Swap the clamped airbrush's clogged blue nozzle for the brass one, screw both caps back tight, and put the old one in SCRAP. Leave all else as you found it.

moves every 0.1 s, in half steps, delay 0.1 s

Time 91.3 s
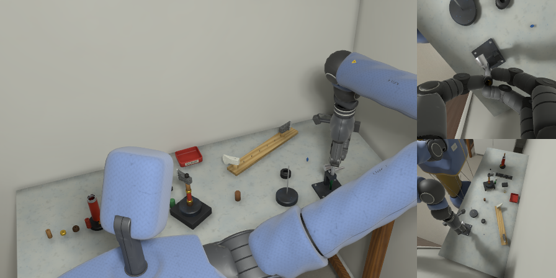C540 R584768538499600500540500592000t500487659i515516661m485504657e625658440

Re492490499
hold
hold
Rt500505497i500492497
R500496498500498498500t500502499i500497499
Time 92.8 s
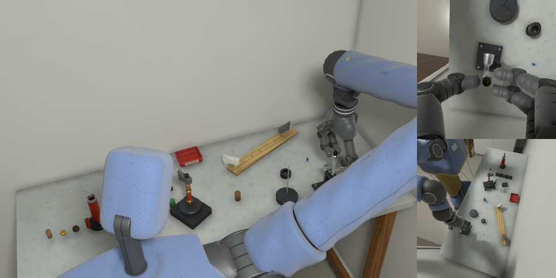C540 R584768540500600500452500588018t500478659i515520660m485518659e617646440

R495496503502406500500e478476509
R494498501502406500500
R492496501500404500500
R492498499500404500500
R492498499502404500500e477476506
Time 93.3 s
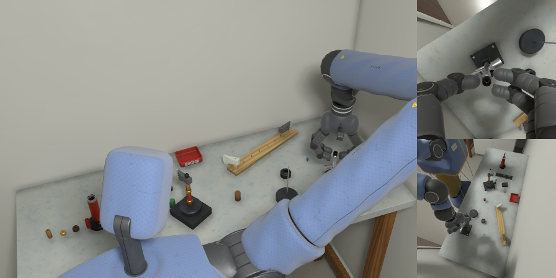C540 R583768541500600499401500515019t500478659i515520660m485519660e610639442

R492496497502404500500
R493496495500402500500
R492496497500402500500t500506500i500495500m500495500
R495496495502404500500
R495496493502410500500i500495500m500495500
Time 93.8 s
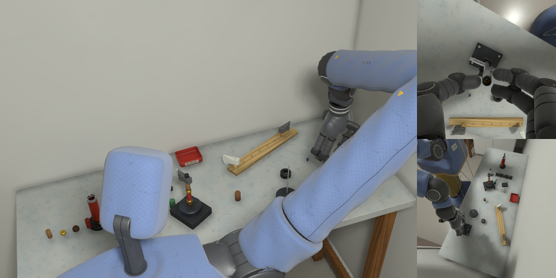C540 R581768541500600499429500430014t500481659i515518660m485517660e603631443

R495496493500430500500t500504500i500495500m500495500e512514500
R497496495500452500500i500500499m500495500e539540498
R501498496500472500500t500498499i500501499m500495500e541540499
R500498498500488500500t500498499m500495500
R496498497t500501499i500498500m500500499e513514504
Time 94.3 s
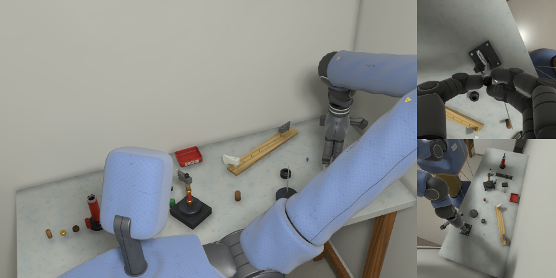C540 R581768540500600500471500404007t500484659i515516660m485510660e606634442

R496496497500504498500t500508497i500494498m500497498
R498496498500510498500t500513493i500490495m500493495
R498496498500522500500t500512493i500489494
R500496498500542500500t500510494i500490495
R500496500500562500500t500511493i500488494
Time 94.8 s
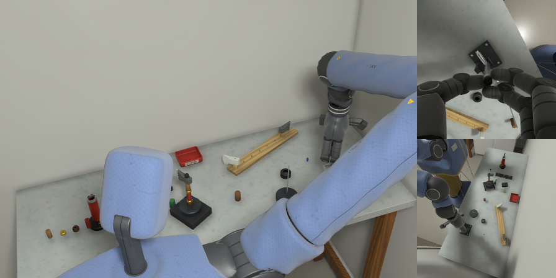C540 R581768541500600500460500408000t500487658i515516660m485503656e608636442

R502496500500580500500t500513492i500487493m500497499
R502496500502594500500
R504496499502600500500t500515491i500484492m500496498e526532502
R505498497500600500500
R503498496500596500500
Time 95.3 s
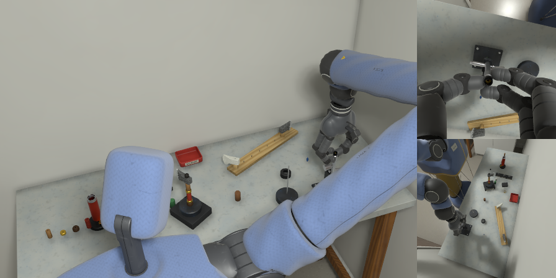C540 R582768542500600500406500467000t500487658i515516661m485501655e614643442

R503498494500590500500e510514502
R501498494500590500500e504508501
R501498494500594500500
R501498492500598500500
R499498492500598500500e522528500
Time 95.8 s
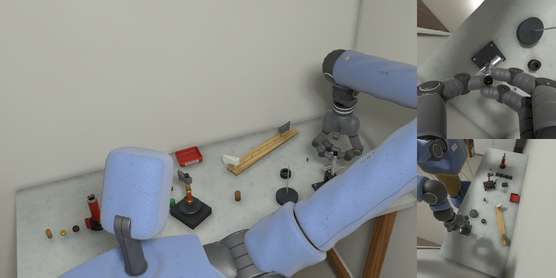C540 R584768541500600500414500552000t500488659i515516661m485501655e617647441

R499498492500596500500e520526499
R497498491500594500500e520530499
R497498493500596500500e520530499
R497498493500596500500
R495498493500596500500
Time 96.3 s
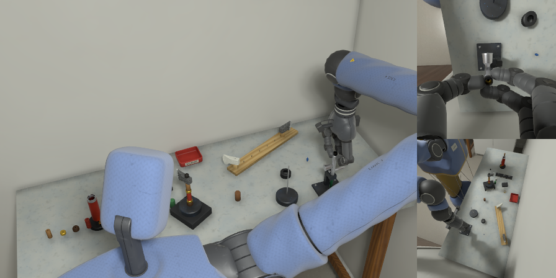C540 R585768539500600500497500600000t500488659i515516661m485501655e623655440

R493498493500590500500e510516500
R492498497500570500500e488482500
R490496498500548500500e486478500
R490496500500524500500e496494501
Re502502502
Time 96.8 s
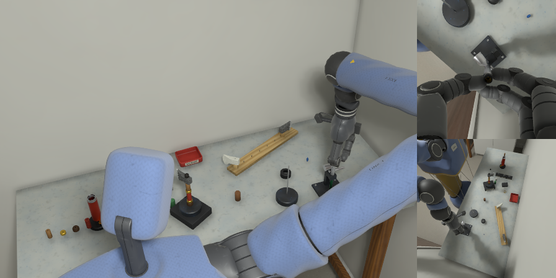C540 R585768538500600499550500587000t500489658i515516661m485501655e622654439

R491496503502502500500
Rt500514491m500495498
hold
R491496503t500509494i500489495m500497499
Rt500502499i500497499m500500499
Rt500499500i500501500m500502500
Rt500497500i500502500m500503500
Rt500496500i500503500m500504500
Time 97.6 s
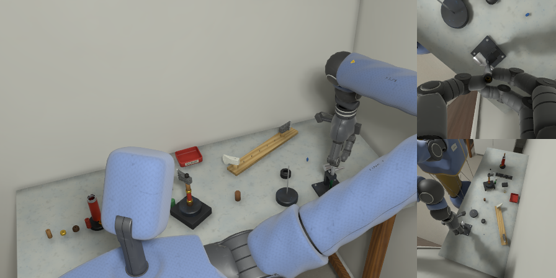C540 R585768538500600500551500586000t500488658i515517661m485502656e622653439

Rt500494500i500505500m500508501
Rt500490501i500507499m500513503
Rt500490501i500502499m500513503
Rt500495500i500498499m500509503
Rt500499500m500505502
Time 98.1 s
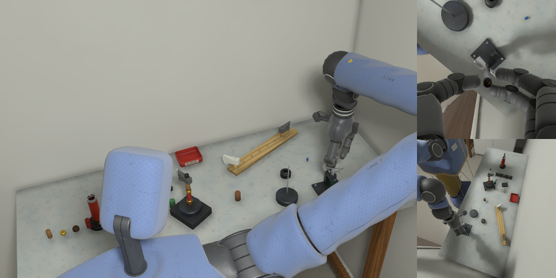C540 R583768539500600500551500586019t500478659i515523660m485516658e622653439

R500494498500494500500t500502500
R500488500500476500500
R500484500500454500500m500501500
R500480500500430500500
R500480502500414500500e480470501
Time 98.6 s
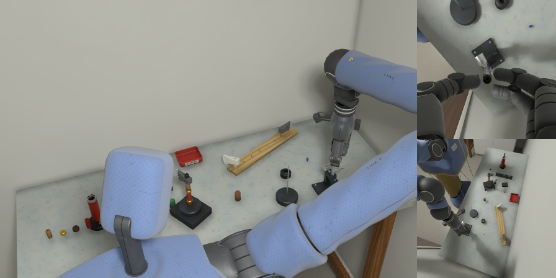C540 R584766539500600500527500596018t500479659i515520660m485519660e621652439

R497482504500414500500t500503498i500498499m500497499e477470502
R498486502500426500500t500504500i500496500m500496500e483480503
R498492500500452500500t500504500i500495500m500496500e493492503
R500496500502478500500t500503501m500496501e499500504
Rt500503500i500495500m500496500
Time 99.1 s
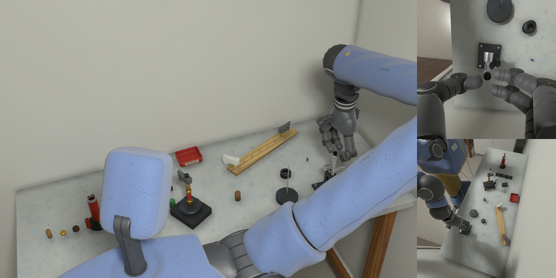C540 R584763540500600500465500594011t500483658i515516660m485516660e616644439

R498498498500500500500t500503500i500495500m500495500
R499496496500508500500t500504500i500495500m500495500
R499496496500524500500t500504500i500501500m500495500
R499498492500554500500t500500499i500498499m500499500
R499498492500582500500t500508494i500491495m500495496
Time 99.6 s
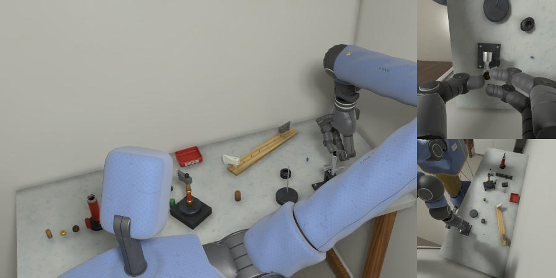C540 R584763540500600500484500599003t500487659i515514661m485509660e617646438

R497498491500594500500t500515489i500484491m500489492e518526501
R497498491500590500500t500519487i500481489m500486491
R499496494500564500500t500519487m500490494
R501496496500538500500t500520486i500479488m500493496
R503498496500518498500i500478488m500493497
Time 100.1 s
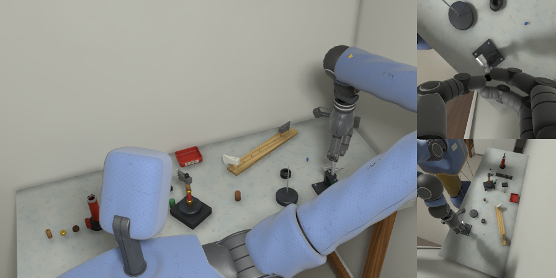C540 R583763538499600500549500587000t500488658i515514661m485500654e621651438

hold
Rm500493496
Rt500520486i500477487m500492495
Rt500515490i500483491m500494496
Rt500505498i500495498m500498499
Rt500499500i500501500m500501500
Rt500498500i500503500m500503500
Rt500496500i500504500m500504500
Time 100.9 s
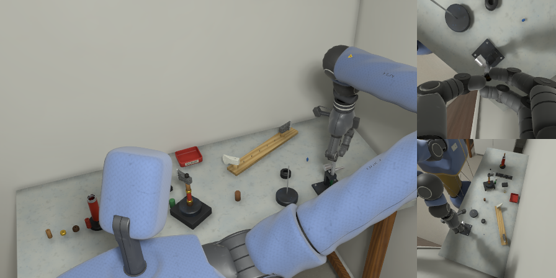C540 R583763539500600500551500586000t500487659i515513661m485500656e621651438

Rt500495500i500506500m500506500
Rt500490500i500512500m500516503
Rt500493500i500509500m500515504
Rt500496500i500502499m500512503
R496496499m500506502
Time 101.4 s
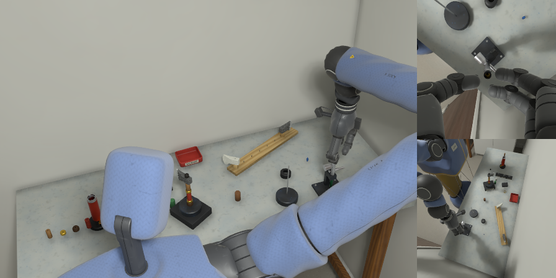C540 R584763538500600500551500586019t500478659i515523661m485516658e621651437

Rm500503501
Rm500502501
Ri500499500
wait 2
R498484498e490486498
R498474500e478468496
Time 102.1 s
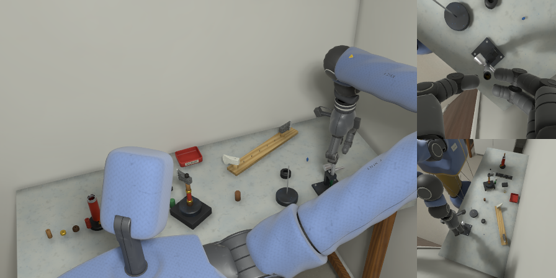C540 R584763538500600500551500586020t500478659i515521660m485520660e620650437

R492472513500494500500e468458511
R487480532500486500500e468470533
R482492558500474500500e472484558
R476504573500462502500e473494577
R473522581500458500500
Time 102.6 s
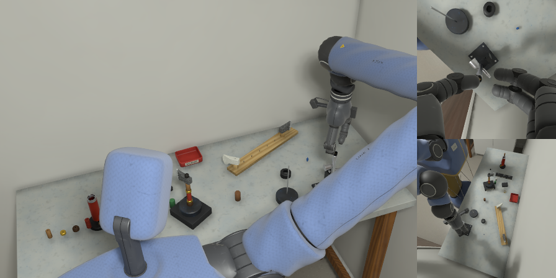C540 R581759548500600499537501593020t500478659i515521660m485520660e610641449

R472538585502456500500e495538594
R473554577504458501500e517572592
R479570567504460501500e512568585
R480578560502458500500e503560580
R480584549502454500500
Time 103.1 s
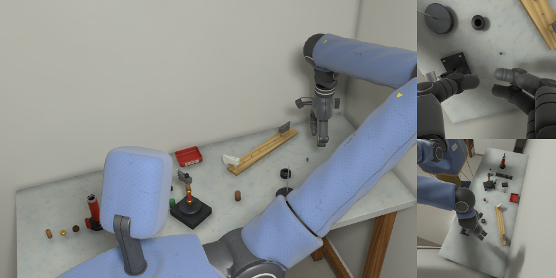C540 R575772568500600499502501600020t500478659i515521660m485520660e609650469

R486584538502454500500
R490572525504454501500
R494558511504458501500
R495540503504468501500
R498524500502482500500
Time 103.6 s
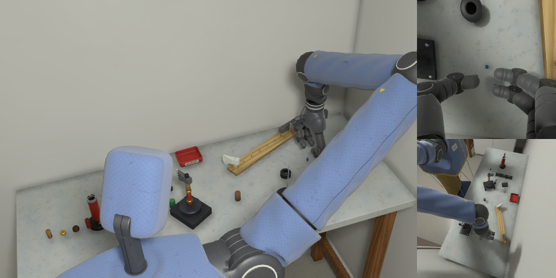C540 R571793578500600499460501592020t500478659i515521660m485520660e606659484

R498508498
R498500498502498500500
hold
hold
R499504496
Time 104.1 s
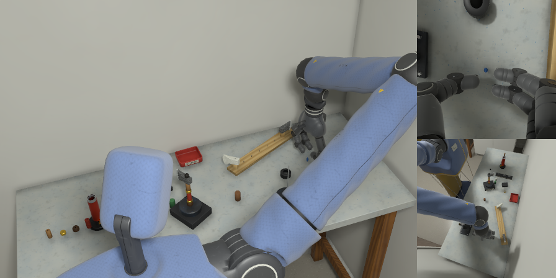C540 R571797578500600500452500588020t500478659i515521660m485520660e606660485

R499512494
R499522496
R498526498
R498522498
R498512498t500504500i500496500m500496500
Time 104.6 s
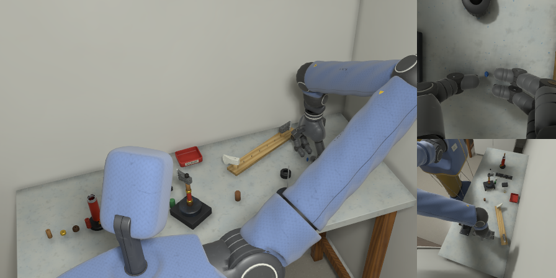C540 R571802578500600500452500588020t500478659i515521660m485520660e607663487

R499504496t500505500i500495500m500495500
Rt500505500i500495500m500495500
Rt500504500i500495500m500495500
Rt500503500i500495500m500495500
Rt500503500i500495500m500495500
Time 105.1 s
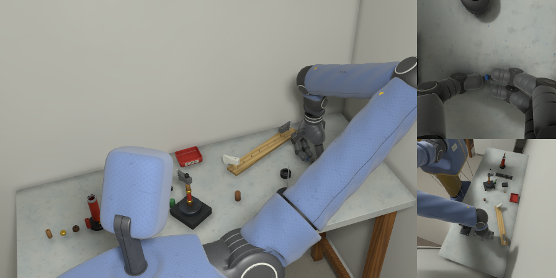C540 R571804578500600500452500588008t500484659i515515660m485514660e607664487

Rt500504500i500495500m500495500
Rt500504500i500495500m500495500
Rt500504500i500496500
Rt500500499i500499499m500500499
Rt500501498i500498498m500500499
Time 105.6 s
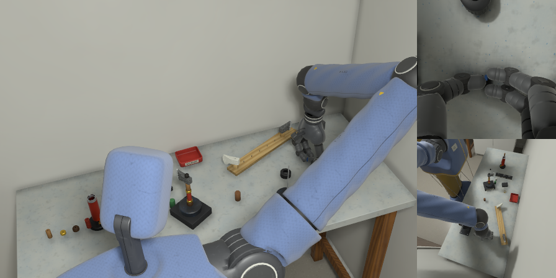C540 R571804578500600500452500588000t500488659i515509661m485508660e607664487

hold
Rt500503499i500497499m500498500
R498494498
R498490498
R498484498
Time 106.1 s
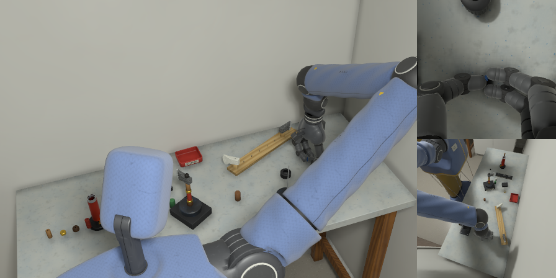C540 R571804578500600500452500588000t500488658i515509660m485507659e607664487

R500480498t500501499
R500476498
R498476498
R498484498
R498492498
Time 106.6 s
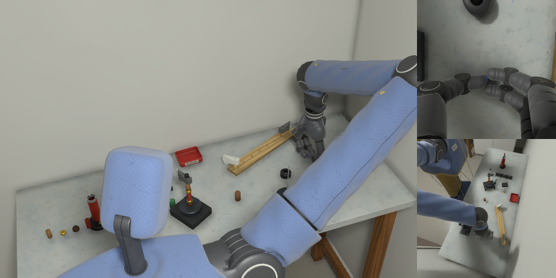C540 R571799578500600500452500588000t500488658i515509660m485506659e607662486

hold
hold
R494484497500498500500t500502499i500496498
R488470496500494500500
R470458497502484500500e484474499
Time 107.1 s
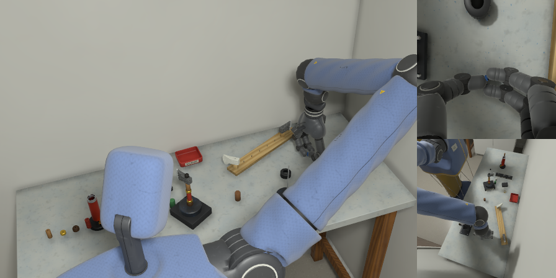C540 R570797578500600500451500587000t500488658i515509660m485506659e607661485

R448452497504472501500
R420452495504462501500
R398456493504454501500
R382462493506452501500
R371468495506452501500
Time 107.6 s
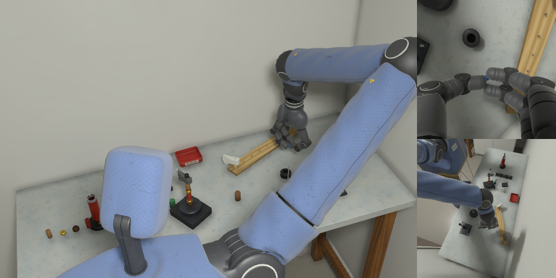C540 R547785577499600504423496563000t500488658i515509660m485506659e596649487

R369474495506452499500e438466532
R367480494506450499500e440474535
R366486492506450499500e458502544
R366492492508452501500e471522552
R367498492508452501500e472534560
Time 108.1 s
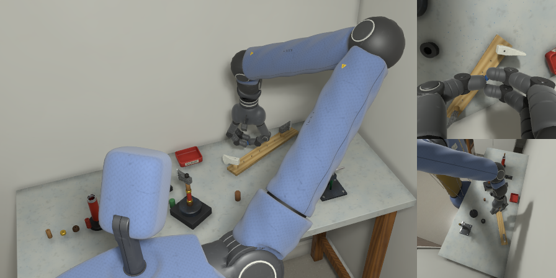C540 R514780576499600509403496525000t500488658i515509660m485506659e582643495

R367500494508452499500e463534565
R373504493507452497500e459538566
R382506493507452497500e461544565
R402510494509456497500e467540555
R422510495506462499500e465524541
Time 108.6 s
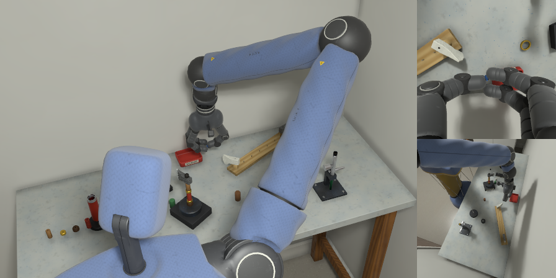C540 R480782575497599514402500480000t500488658i515509660m485506659e570650512

R444506495504474499500e479524531
R464502496504484501500e496534526
R484502497502492500500e506526515
R496500497e505514507
hold
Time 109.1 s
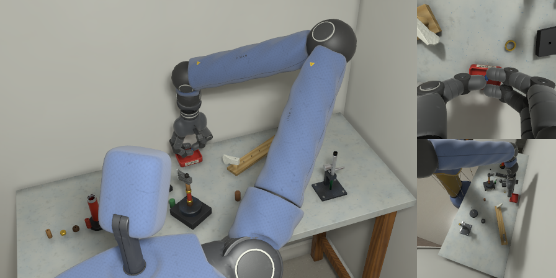C540 R469784575495599516407502462000t500488658i515509660m485506659e564656519

hold
R494500509505508505500
R492506523511516508500
R491516541515520509500
R487528553516522511500
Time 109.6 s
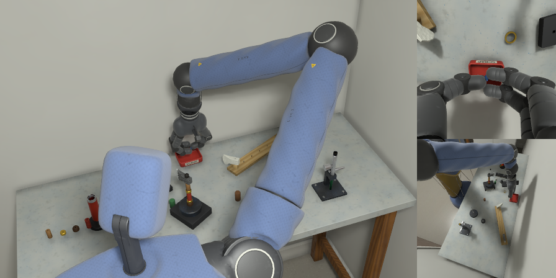C540 R468786579493597522405500470000t500488658i515509660m485506659e565657520

R486542546514520510500
R491548533513516508500
R495542515509510506500
R498528502t500501500e508530513
R499512496i500499499
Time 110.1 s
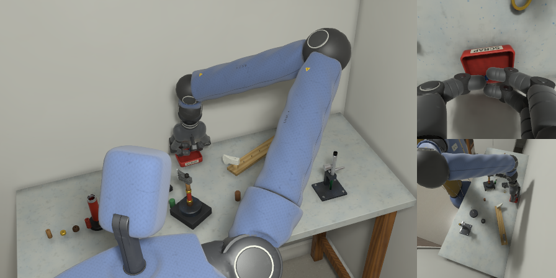C540 R466798589490594533401496483000t500488658i515509660m485506659e563666526

Rt500499500i500501500m500501500
Rt500498500i500502500m500503500
Rt500496500i500503500m500504500
Rt500495500i500504500m500505500
Rt500494500i500507500m500509501
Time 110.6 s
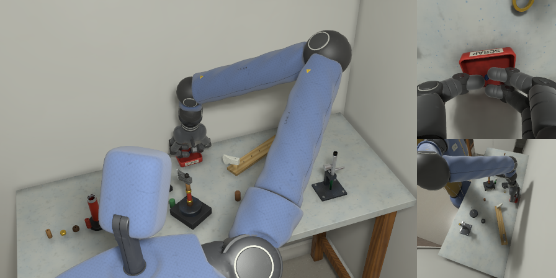C540 R466798589490594533402495483003t500485659i515511660m485509659e564667526

Rt500497500
hold
hold
hold
hold
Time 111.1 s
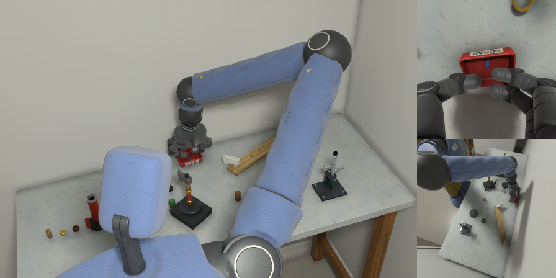C540 R466798589490594533402495483014t500481659i515518661m485517660e564667526

R498484498
R498470498
R499452496
R500436490
R502424476
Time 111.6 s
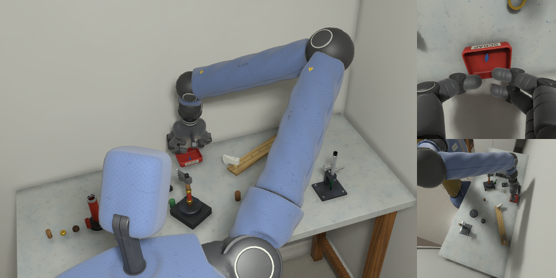C540 R466791589490594533402495483014t500481659i515518661m485517660e564664524

R507422461t500497500i500503500m500504500
R508436451t500489501i500510500m500511500e529480470
R507456446
R505478456t500493500
R503490468
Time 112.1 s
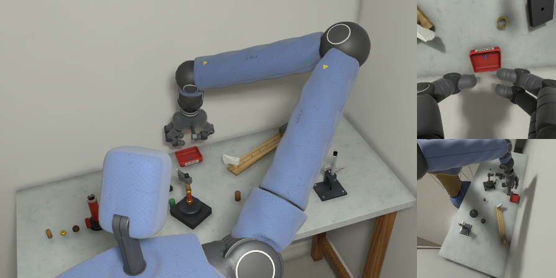C540 R468775576490594533402495483034t500471659i515527661m485527660e571655514

R501496482
hold
hold
hold
hold
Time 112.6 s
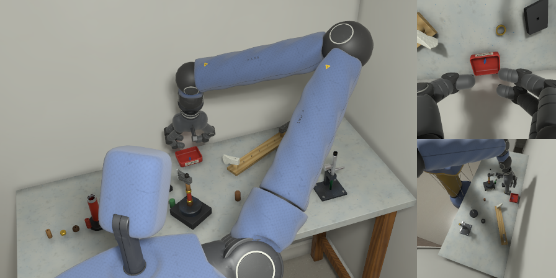C540 R468775574490594533402495483035t500470659i515528661m485528660e572654514

hold
hold
hold
hold
hold
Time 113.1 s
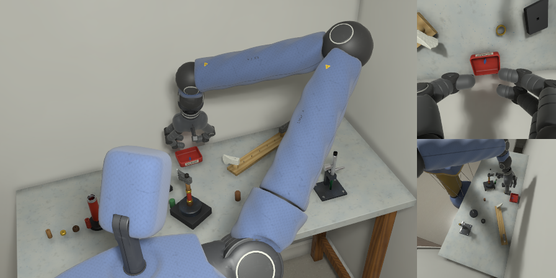C540 R468775574490594533402495483035t500470659i515528661m485528660e572654514

hold
hold
hold
hold
hold
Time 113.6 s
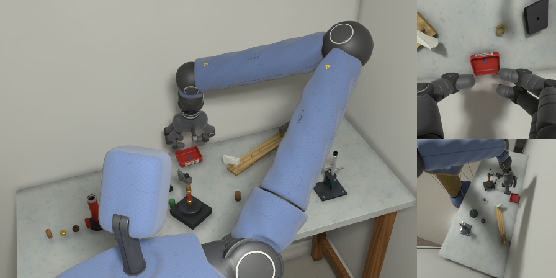C540 R468775574490594533402495483035t500470659i515528661m485528660e572654514

done
